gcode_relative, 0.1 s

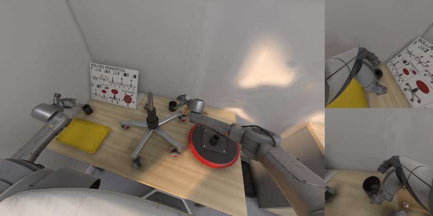R 765 95 760, 7 67 -74, 100 -10 0, 85, tips 10 0 134, 26 102 135, 7 102 135, -11 44 71. L 493 706 856, 74 -21 -64, -18 -98 12, 77, tips 11 -5 134, 26 -98 135, 7 -97 135, -11 -44 72. Base. Head 16 49. Camera 129 24 1424, 63 18 -75, 28 -96 0

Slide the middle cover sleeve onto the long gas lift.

T1 G91 G1 X0.3 Y6.3 Z-8.7 A0.0 B0.0 C0.0 S80.5
T1 M100 (thumb) 0.4 2.6 0.0
T1 M100 (index) 0.0 -2.6 0.0
T1 M100 (middle) 0.0 -2.6 0.0
T2 G91 G1 X-1.6 Y8.8 Z-9.9 A1.3 B1.5 C2.8 S76.9
